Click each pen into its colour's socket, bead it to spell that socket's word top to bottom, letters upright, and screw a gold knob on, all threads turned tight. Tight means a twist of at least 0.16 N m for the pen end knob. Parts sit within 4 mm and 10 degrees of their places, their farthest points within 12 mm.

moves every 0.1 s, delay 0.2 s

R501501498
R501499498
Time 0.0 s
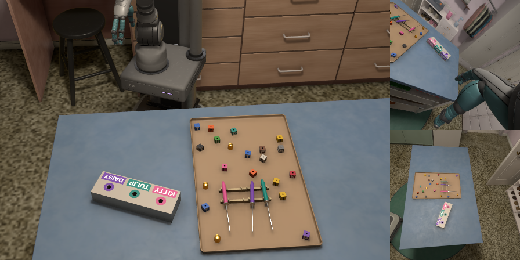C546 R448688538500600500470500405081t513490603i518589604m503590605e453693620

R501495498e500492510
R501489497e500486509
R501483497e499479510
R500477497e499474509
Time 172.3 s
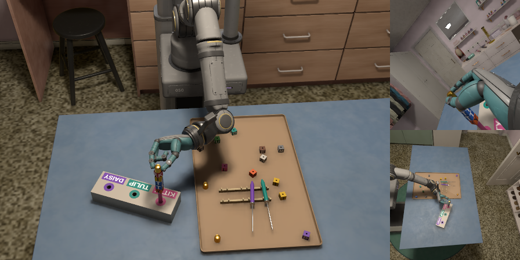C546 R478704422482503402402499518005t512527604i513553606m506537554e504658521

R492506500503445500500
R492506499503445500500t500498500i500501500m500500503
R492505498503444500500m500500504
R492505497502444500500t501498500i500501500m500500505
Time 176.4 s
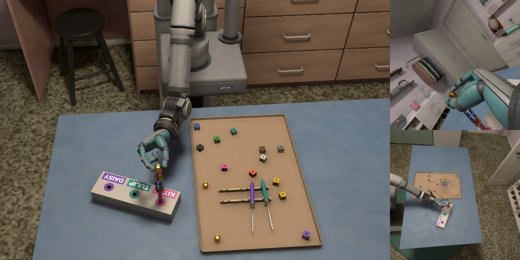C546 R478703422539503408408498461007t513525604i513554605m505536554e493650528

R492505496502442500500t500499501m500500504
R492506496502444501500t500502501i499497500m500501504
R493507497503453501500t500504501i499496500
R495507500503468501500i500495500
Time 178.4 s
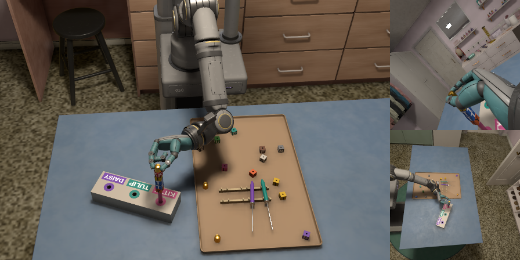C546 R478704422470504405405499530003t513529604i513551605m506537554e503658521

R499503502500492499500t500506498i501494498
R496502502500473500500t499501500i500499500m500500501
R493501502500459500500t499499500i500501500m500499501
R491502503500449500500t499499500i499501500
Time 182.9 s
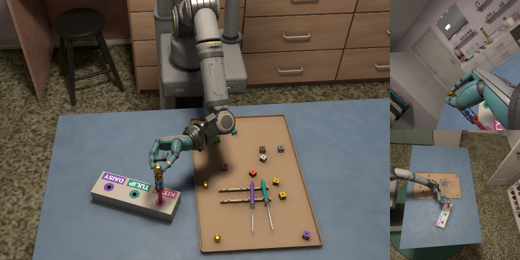C546 R479704422481504402402499519006t512527604i513553605m505537553e504659521

R491506501503444499500
R492506500503444500500t501498500m500499502
R492505498502445500500t501497500i500501500m500500504
R493505497502444500500m500500503
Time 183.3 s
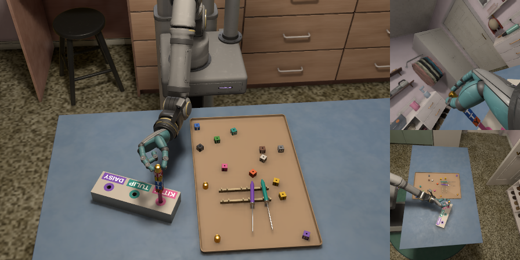C546 R478703422539503408408499461008t511526604i513555605m505537553e493650528

R492504495502443500500m500498504
R493505496502444501500t500504500i500496500m500500506
R493506497502453501500i500495500
R496506499502467501500i500495500
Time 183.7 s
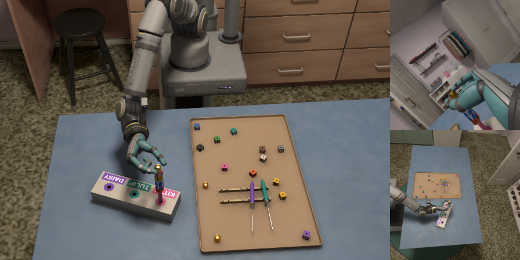C546 R478703421584504446446499416010t512523604i513556605m505536558e478656525

R498504501501488501500i500497499
R501502503500509500500t501505499i501493498m500500499
R502499505499530500500t501506498i501492497m500500497
R505499507499544500500t501506498i502491497
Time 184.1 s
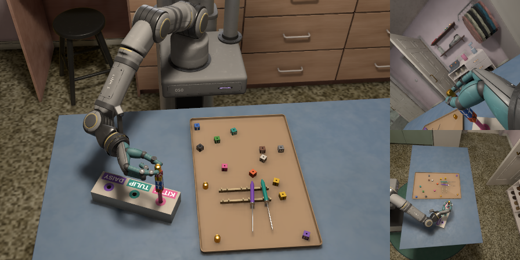C546 R477705421597505476476500403005t512527604i513552606m505537562e470669519

R506500508500552500500t501507498i501490497m500500497
R507501508501554500500t502508498m500500497
R508503508502555500500t504509497
R508503506502555500500m500500497
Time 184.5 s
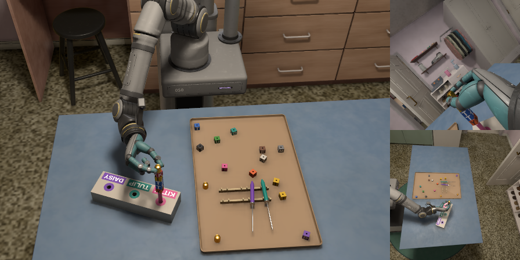C546 R477704421577503436436498423004t510528604i513551605m506537559e476656526

R509502505501556499500i502491497
R509502503500557499500
R509502502500557499500t504507498m500500498
R509502501501557499500
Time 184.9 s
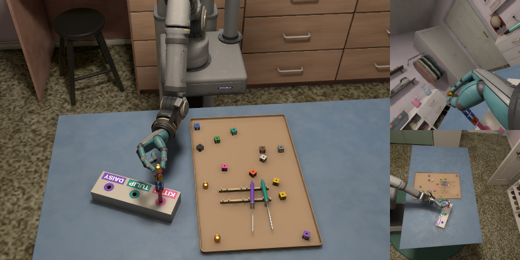C546 R478704422528504404404499472003t511528603i513551605m506537556e489650528

R509502501501552499500
R507502501501541499500t505508498i501491497m500501498
R505502502501526499500
R502502502501509499500
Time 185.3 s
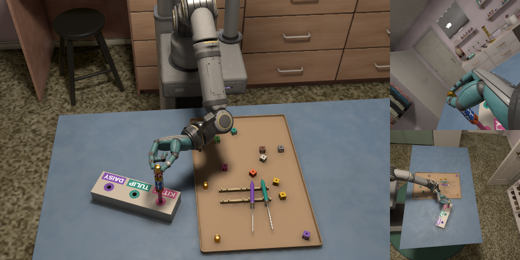C546 R478704422470504405405500530004t511528603i514551605m506537554e502658521

R499501502500492500500t502505499i501495498
R496500502499474500500t499501500i500499500m500500501
R493499502499459500500t499499500i500501500
R491500502500449500500t500498500i500501500
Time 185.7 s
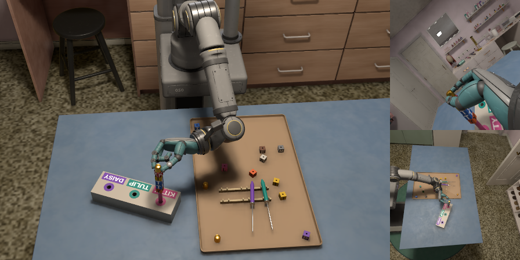C546 R479705422461505408408500539004t512528604i514552605m506538552e504664517

R491503502501445500500t500498500i500501500
R492506501502444500500t500498500i500501500
R492506501503444500500i500502500m500500501
R492506500503445500500t501498500m500500502
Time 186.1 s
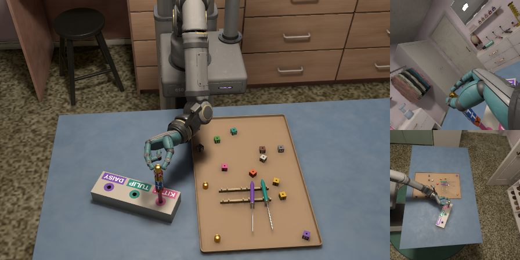C546 R478703422520503402402499479008t511526604i513554606m506538553e495651527

R492505499503445500500m500498506
R492505497502444500500m500499506
R492505495502442500500t500499501i499501500m500498504
R492506496502446501500t500499501m500499503
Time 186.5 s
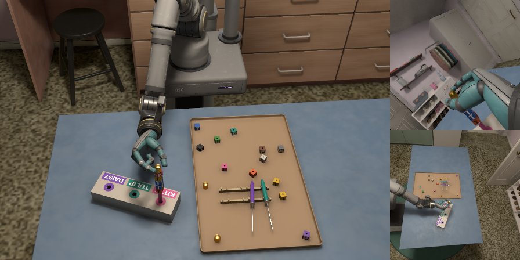C546 R478703421572504430430499428010t512524604i513555605m506537558e480653527

R494507497503455501500m500500502
R496506500502468501500
Rm499501501
hold
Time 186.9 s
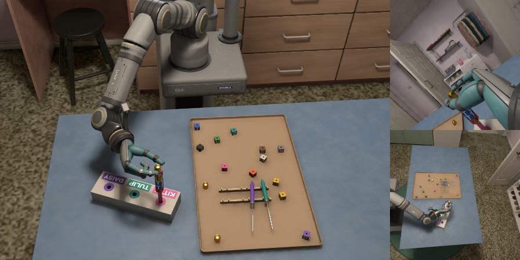C546 R477704421596505471471499404011t512523605i513556605m506536561e471665521

R500502500500497500500
hold
hold
hold
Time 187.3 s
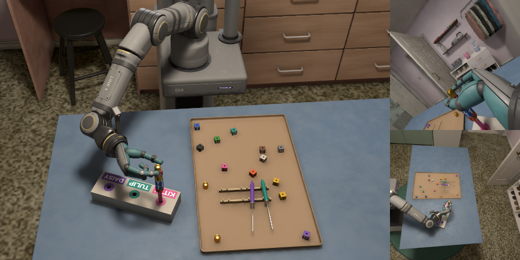C546 R477705422598505482482500402011t512523605i512556606m505536562e468672518

Rt500504500i500497500
R500501500500502500500t501506500i501494500
R500500501500507500500t501503499i501497499
R501500502500516500500t501506498i501494498m500500499
R502499504499530500500t501508497i501491497m500500497e521454521
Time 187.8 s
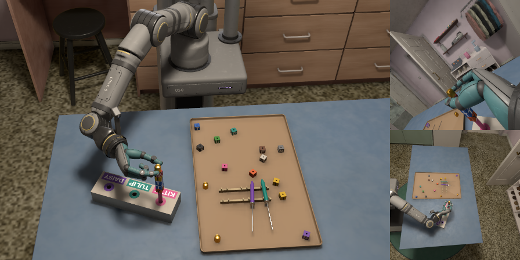C546 R477705422598505482482500402007t512526605i513555606m505537562e468672518

R504499506499543500500t501509497i501490497e530445527
R505500508500552500500m500500497
R506501509501555500500m500500497
R507502508502555500500
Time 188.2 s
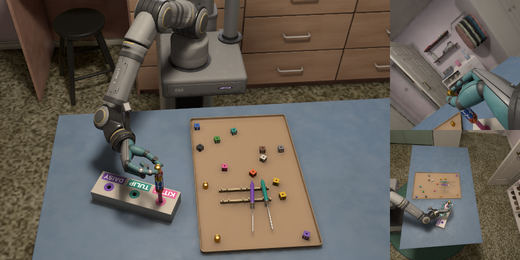C546 R477704421590504457457499410003t512529604i513552605m505537560e472661523

R508502507502554500500t504509498m500500497
R508502505501555500500
R509502503500557500500
R509501502500559499500m500500498
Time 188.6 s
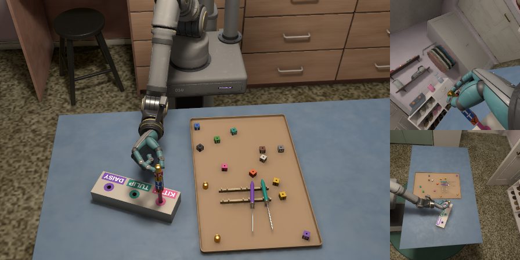C546 R478704422551504414414499449003t511529603i513552605m505537556e485650529

R509502501501559499500
R509502501501555498500
R507503501501543498500t505509497m500501499
R505503501501529499500
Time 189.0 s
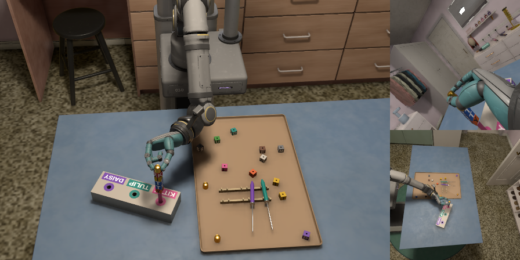C546 R478704422493504400400499507003t510529604i513552605m505537554e499654524

R502502502500511499500
R498501502500494500500t503505498i501494498
R495500502499475500500t500501500i500499500
R493500502499460500500t499499500i500501500
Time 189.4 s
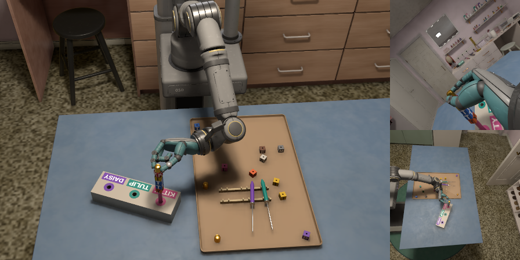C546 R479705422456505410410500544003t512529604i513552605m505538553e505665517

R492500502500450500500t499499500i500502500
R491502502501445500500t500499500i500502500
R491505502502444500500t500499500
R492506501503444500500
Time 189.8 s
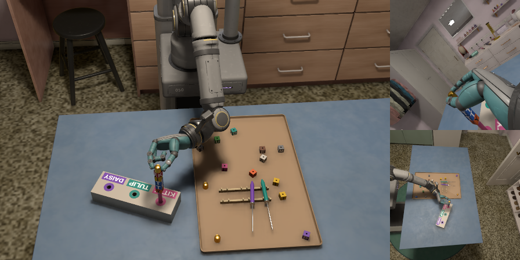C546 R478703422489503401401499511006t511527604i513554605m505538553e501655523

R492506500503445500500t500499500i500499500
R492505498503445500500t500498500i500499500m500500501
R492505497502444500500t501497500i500501500m500499504
R492505495502442501500i500501500m500500503
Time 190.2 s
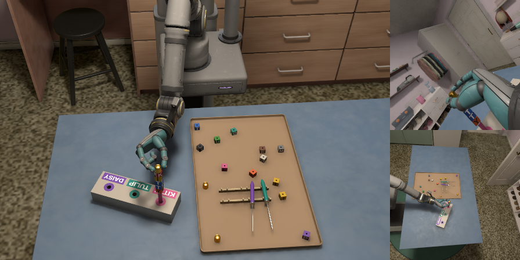C546 R478703422553503415415499447008t511526604i513555605m505538553e485651528

R492506496502445501500m500501503
R494506497502454501500m500501503
R496506499502467501500m500501503
R498504500502481501500t501499500m500498504
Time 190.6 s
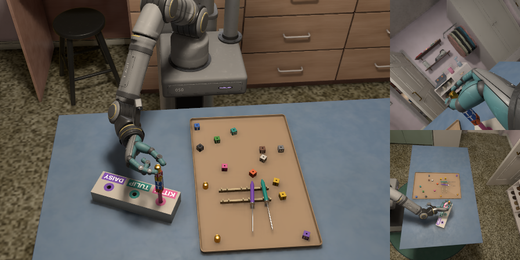C546 R478703421589504454454498411011t512524604i513556605m505538556e474660523

Rm500499504
R500502501500497500500m500499503
hold
hold
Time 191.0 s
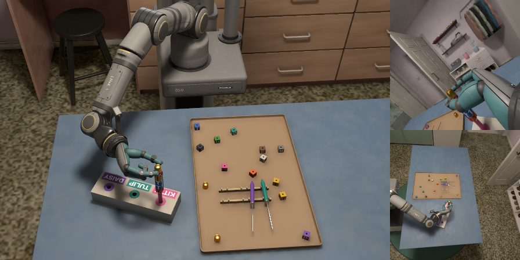C546 R477705422598506481481500402011t512523604i513556605m505537561e468672518

Ri500499500
R500501500500501500500t500504500i500496500
R500500500500507500500
R501500502500516500500i499500500
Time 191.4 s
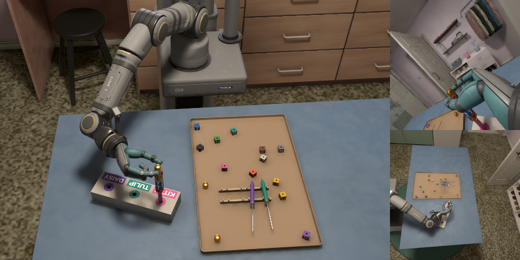C546 R477705422598505482482500402011t513523604i513556605m505536562e468672518

R502499504499530500500t500503501i500501500
R504499506499543500500t500501500i500496499
R506501507500551500500t500504499i501491498m500500498
R507503508501554500500t501509497i502487497m500500497e543457524
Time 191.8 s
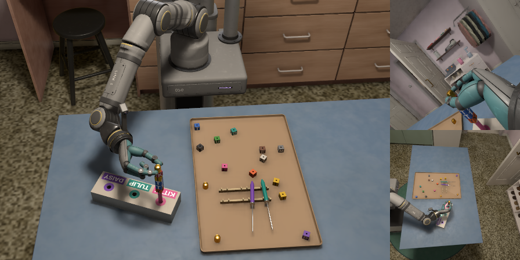C546 R477704421593504463463499407006t513527605i513555606m505537562e470666521

R508505508502555500500
R508505507502555500500t501509497m500500497
R508504505502556499500i501489496
R508503504501558499500m500500497
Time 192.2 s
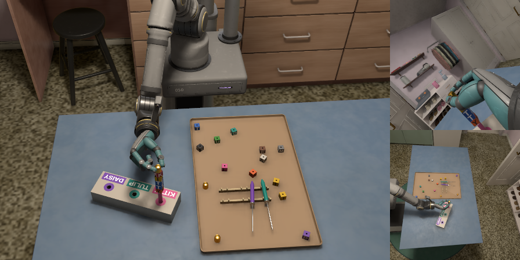C546 R478704422551503414414499449003t513529604i513552606m505537559e485650529

R509503502501559499500t501507498
R509504501501558499500
R509505501501554499500t502508498m500500498
R507506501501543498500
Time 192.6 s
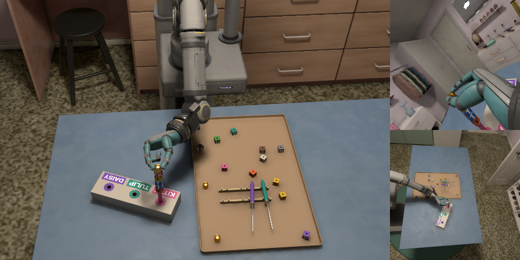C546 R478703422500503400400499500003t512528604i513551605m505537556e496652526

R505505501501529499500
R502504502501511499500m500501498
R499502501500494500500t499505499i501493498m500500499
R496501501499475500500t499501500i500499500m500500501
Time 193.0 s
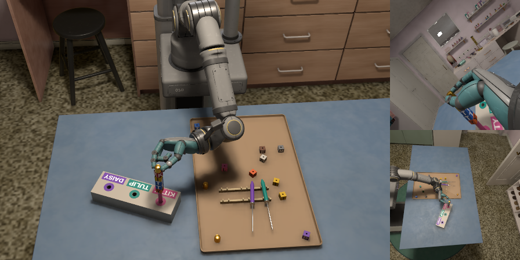C546 R479704422457505410410500543003t515528604i513551605m505537555e505664517

R493501501499460500500t499499500i500501500
R491501501500450500500t499499500i500502500
R491502501501445500500t499498500i500502500
R491504501502444500500t500498500
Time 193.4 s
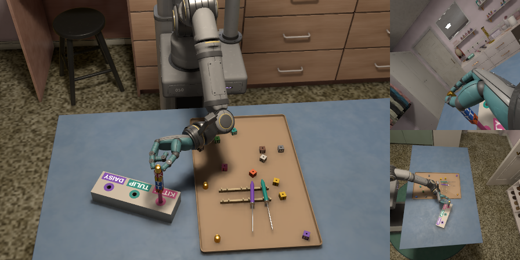C546 R478704422482504402402499518006t514527604i513553606m505537555e503658521

R492505501502445500500t500498500i500502500m500500501
R492505500503445500500m500499503
R492505498502445500500t499498500m500499503
R492504496502444500500m500499503
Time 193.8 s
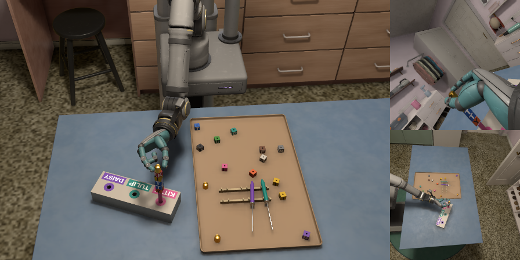C546 R478704422540503409409498460009t514525604i513555606m505537556e492650528

R492504495501442500500m500499503
R492505495502445501500m500500502
R493506497502454501500m500500502
R496506499502467501500
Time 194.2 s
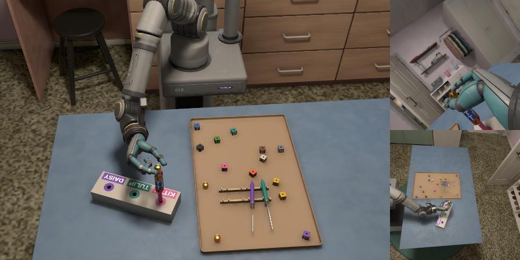C546 R478703421585503448448498415010t513523604i513556606m505535560e477656525

R499504501502481501500m500501501
Rm500501501
hold
R500501500
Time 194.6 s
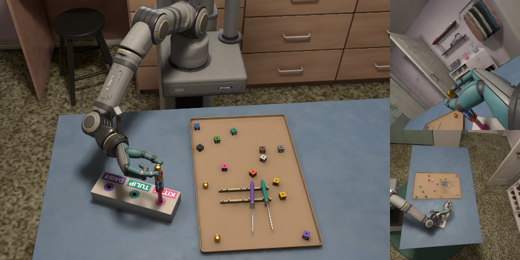C546 R477705422598505481481500402010t513523604i513556606m505536561e469671518

Rm500500501
hold
R500501499499497499500
R500502499499494498500
hold
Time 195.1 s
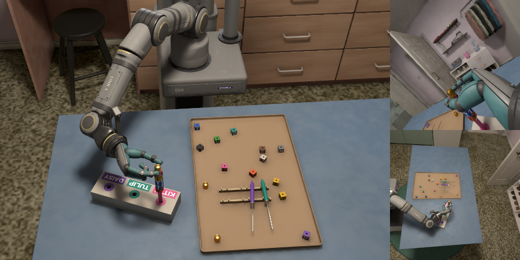C546 R477705422598506482482500402011t513523604i513556606m505536562e468672518

R500502499500496499500
hold
R500501500
hold
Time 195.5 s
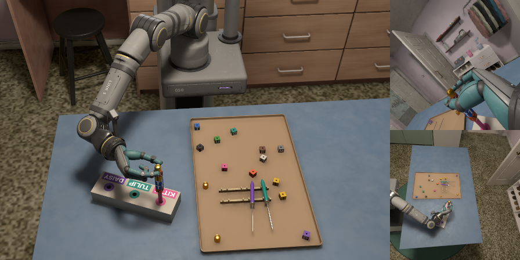C546 R477705421599504488488500401011t513523604i513556606m505536562e467676517

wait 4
Rt500504501i500494500
R500501499
Rt500505500i500498499
Rt500506499i500500499
Rt500506499
